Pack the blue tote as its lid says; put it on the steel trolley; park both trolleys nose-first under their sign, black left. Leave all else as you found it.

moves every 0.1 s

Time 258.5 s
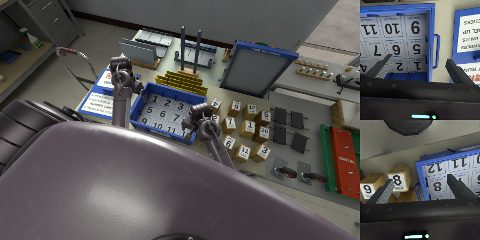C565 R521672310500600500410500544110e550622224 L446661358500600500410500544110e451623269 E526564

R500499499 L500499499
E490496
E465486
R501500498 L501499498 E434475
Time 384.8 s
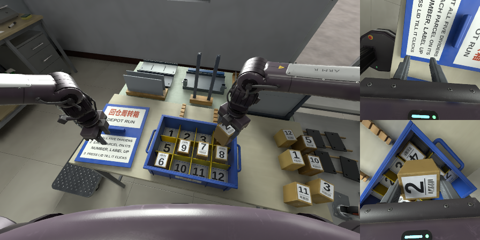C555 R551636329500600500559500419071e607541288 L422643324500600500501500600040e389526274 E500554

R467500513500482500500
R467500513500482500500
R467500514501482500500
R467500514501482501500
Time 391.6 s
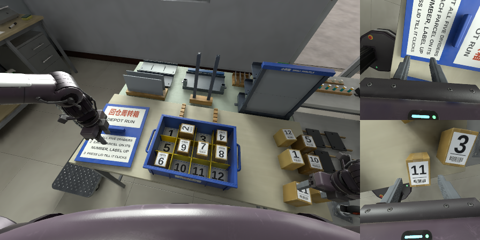C555 R627654272500600501594500465072e627555204 L422642324500600500501500600040e389526275 E500554

hold
hold
hold
hold
R498499499
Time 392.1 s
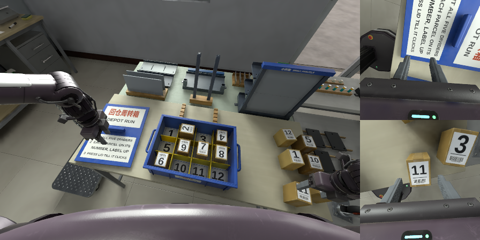C555 R627654272500600500594500465072e628555204 L422642324500600500501500600040e389526275 E500554

hold
hold
hold
R500508499
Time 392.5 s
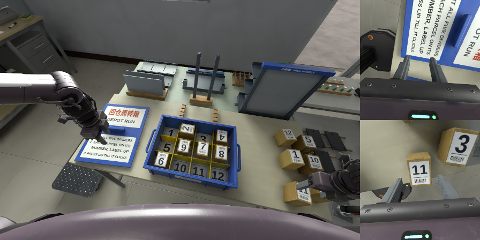C555 R627654272500600501594500465072e628555204 L422642324500600500501500600040e389526275 E500554

R500518500
R499523500499500499500
R499524500
R500522499
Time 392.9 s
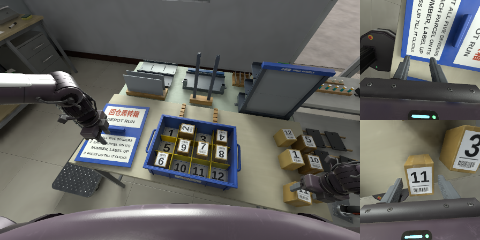C555 R627665272501600499594499465072e630555210 L422642324500600500501500600040e389526275 E500554

R500518499
R499510499
hold
hold
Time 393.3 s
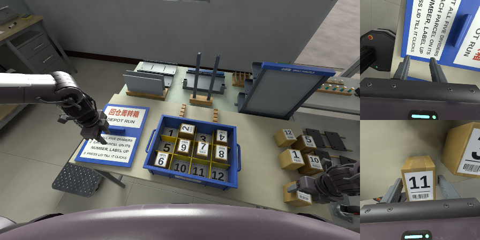C555 R627669272501600499594499465072e631555213 L422642324500600500501500600040e389526275 E500554

R500499499501500500478
hold
R499499499
hold
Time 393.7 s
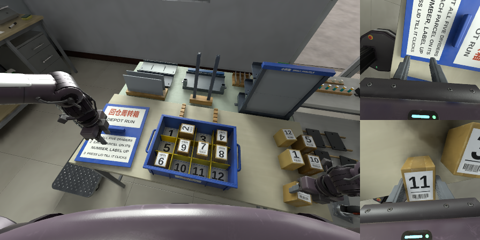C555 R627669272501600500594499465056e631554212 L422642324500600500501500600040e389526275 E500554

hold
hold
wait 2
R498487500
R495475500
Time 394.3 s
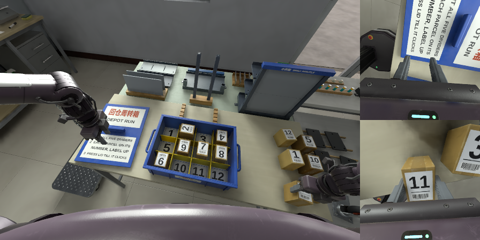C555 R626665272501600500594499465055e630554211 L422642324500600500501500600040e388526275 E500554

R481470503
R466469507500499500500
R458471510499498500500e504502509
R455474511499498500500e505505518
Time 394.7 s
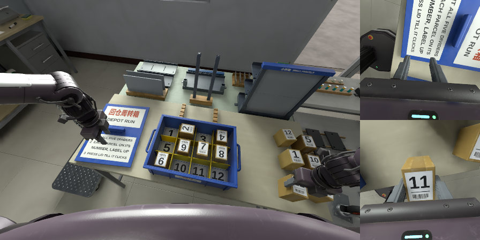C555 R612653276501600500594499467055e630554210 L422642324500600500501500600040e389527275 E500554

R455476512500498500500e507500525
R455476511500498501500e508495531
R454477509500498501500
R454477510
